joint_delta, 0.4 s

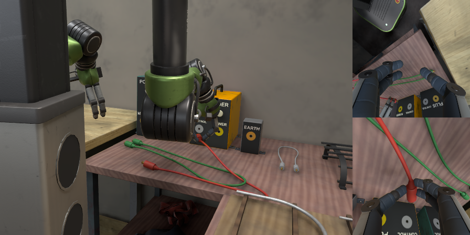R joints 8 1 106 -30 -86 -105, 514 -312 928, 20 13 -97, -16 98 10, 12, tips 0 -16 143, 12 12 146, -12 15 146. L joints -37 -3 126 -33 -95 -119, 424 21 1024, 11 -18 -98, 86 51 0, 33, tips 0 26 145, 12 -24 147, -12 -24 147. Torso joints 723. Base. Camera -425 -260 1219, 97 4 -23, 5 -100 4

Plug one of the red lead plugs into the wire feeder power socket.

R529601377443416670488t500529485i500474485m500472486 L500500500500500500501t500500499i500499500m500499500 B500500500
